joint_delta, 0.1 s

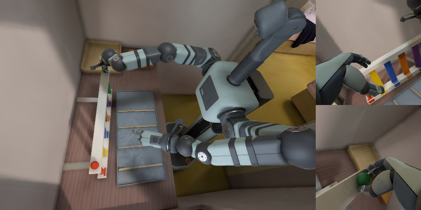R joints 110 -11 7 37 65 -45 25, 657 -246 1053, 0 0 -100, 33 -94 0, 25, tips 6 20 104, 20 57 105, 2 57 105, -9 36 46. L joints 169 26 -9 137 -20 17 -19, 475 183 1133, 28 -46 -85, -95 1 -31, 62, tips 13 -2 104, 20 -76 105, 5 -77 105, -8 -34 55. Torso joints 776. Base. Camera 546 391 1727, -22 -49 -84, -98 11 19

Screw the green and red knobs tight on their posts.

R547541583588490593477500t499501500i499501500m499502500r500499501 L501500500501500500500501t500500500i500500500m500500500r500500500 B500500500
